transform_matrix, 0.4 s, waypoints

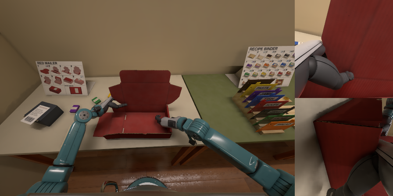R 461 -110 26, 74 -4 -67, 3 100 -2, 64, tips 16 6 123, 21 84 126, 4 84 125. L 522 132 84, 13 -88 -45, -99 -12 -6, 0, tips 20 -42 122, 21 -53 126, 4 -53 125. Base. Head 0 48. Camera 136 0 566, 67 0 -74, 0 -100 0
right matrix: -0.667 0.035 0.744 0.461 0.009 0.999 -0.038 -0.110 -0.745 -0.019 -0.667 0.026; gripper: 0.064; thumb: 0.016 0.006 0.123; index: 0.021 0.084 0.126; middle: 0.004 0.084 0.125
left matrix: 0.003 -0.991 0.133 0.522 -0.454 -0.120 -0.883 0.132 0.891 -0.057 -0.450 0.084; gripper: 0.000; thumb: 0.020 -0.042 0.122; index: 0.021 -0.053 0.126; middle: 0.004 -0.053 0.125
base: 0.000 0.000 0.000
head: -0.001 0.837

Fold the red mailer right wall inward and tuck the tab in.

right matrix: -0.645 0.038 0.763 0.463 0.006 0.999 -0.045 -0.111 -0.764 -0.024 -0.645 0.016; gripper: 0.059; thumb: 0.015 0.010 0.124; index: 0.021 0.085 0.126
left matrix: 0.024 -0.993 0.116 0.519 -0.468 -0.114 -0.876 0.131 0.883 -0.033 -0.467 0.068; thumb: 0.020 -0.073 0.105; index: 0.018 -0.024 0.111; middle: 0.005 -0.041 0.118
head: -0.003 0.839
